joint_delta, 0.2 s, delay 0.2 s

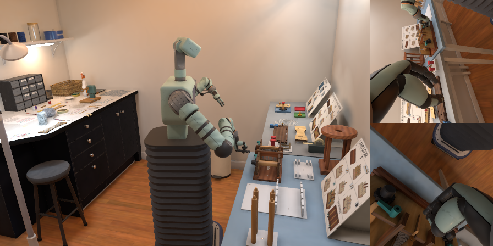R joints 43 24 -72 116 57 -127 -31, 384 -62 94, 91 -25 -34, -29 20 -93, 0, tips 18 37 68, 15 40 104, 5 37 62. L joints -27 37 56 123 130 -109 -54, 234 485 222, 50 18 -84, -37 93 -3, 23, tips 13 -22 105, 20 -57 106, 6 -57 105. Torso joints 338. Base. Camera 236 -1624 818, -13 94 -33, 99 11 -6

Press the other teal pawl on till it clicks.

R546404487391371702485500t500500500i500500501m500500500 L500500500501500500501501t500500500i500500500m500500500 B500500500
